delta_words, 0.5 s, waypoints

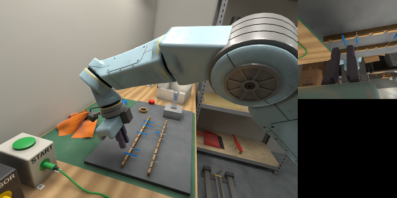R -42 296 379, 37 93 -7, 22 -1 98, 14. Base. Camera 364, 4 39 92, 100 -10 0

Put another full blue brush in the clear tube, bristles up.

R left 1 down 28 near 2 cw 3 tipleft 3 B500500500
